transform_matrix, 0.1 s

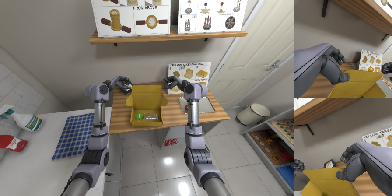R 733 -114 316, 16 83 -53, 99 -14 9, 36, tips 15 21 125, 23 72 125, 5 72 125, -13 73 122, -34 73 109. L 732 122 318, 18 -83 -52, -98 -16 -9, 36, tips 15 -21 124, 23 -72 125, 5 -73 125, -13 -73 122, -34 -73 109. Base. Head 0 50. Camera 237 0 766, 64 0 -77, 0 -100 0
right matrix: 0.001 0.986 0.165 0.733 0.536 -0.140 0.833 -0.114 0.844 0.087 -0.528 0.316; gripper: 0.036; thumb: 0.015 0.021 0.125; index: 0.023 0.072 0.125; middle: 0.005 0.072 0.125; ring: -0.013 0.073 0.122; little: -0.034 0.073 0.109
left matrix: 0.007 -0.984 0.180 0.732 -0.531 -0.157 -0.833 0.122 0.848 -0.090 -0.523 0.318; gripper: 0.036; thumb: 0.015 -0.021 0.124; index: 0.023 -0.072 0.125; middle: 0.005 -0.073 0.125; ring: -0.013 -0.073 0.122; little: -0.034 -0.073 0.109
base: 0.000 0.000 0.000
head: 0.002 0.873

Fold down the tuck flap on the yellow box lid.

right matrix: -0.001 0.984 0.177 0.732 0.528 -0.149 0.836 -0.093 0.849 0.095 -0.520 0.304; gripper: 0.032; thumb: 0.015 0.025 0.124; index: 0.023 0.071 0.125; middle: 0.005 0.071 0.125; ring: -0.013 0.072 0.122; little: -0.034 0.072 0.109
left matrix: 0.003 -0.985 0.173 0.731 -0.530 -0.148 -0.835 0.101 0.848 -0.089 -0.523 0.305; gripper: 0.028; thumb: 0.015 -0.029 0.123; index: 0.023 -0.069 0.125; middle: 0.005 -0.071 0.125; ring: -0.013 -0.072 0.122; little: -0.034 -0.072 0.109
